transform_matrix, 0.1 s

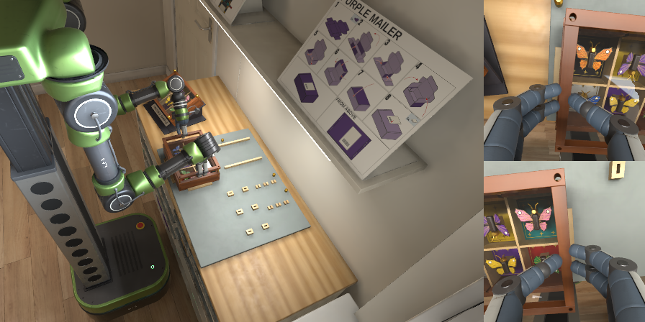R 423 -89 913, 0 -1 -100, -1 -100 1, 8, tips 0 -11 144, 12 14 146, -12 14 146. L 425 146 911, 0 -1 -100, -1 -100 1, 8, tips 0 13 144, 12 -12 146, -12 -12 146. Base. Camera 108 -903 1982, 36 56 -75, 90 -42 11
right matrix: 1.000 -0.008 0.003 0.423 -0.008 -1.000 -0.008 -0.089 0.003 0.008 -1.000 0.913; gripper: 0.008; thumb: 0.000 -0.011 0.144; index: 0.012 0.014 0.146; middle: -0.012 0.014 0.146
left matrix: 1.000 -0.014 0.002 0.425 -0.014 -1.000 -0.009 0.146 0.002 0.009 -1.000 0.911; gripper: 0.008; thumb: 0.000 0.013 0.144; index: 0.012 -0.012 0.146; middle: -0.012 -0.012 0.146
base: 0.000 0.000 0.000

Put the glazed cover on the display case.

right matrix: 1.000 -0.008 0.004 0.423 -0.008 -1.000 -0.006 -0.088 0.004 0.006 -1.000 0.907; gripper: 0.000; thumb: 0.000 0.008 0.135; index: 0.012 -0.002 0.139; middle: -0.012 -0.003 0.139
left matrix: 1.000 -0.013 0.003 0.425 -0.013 -1.000 -0.007 0.146 0.003 0.007 -1.000 0.907; gripper: 0.000; thumb: 0.000 -0.005 0.136; index: 0.012 0.003 0.139; middle: -0.012 0.004 0.139
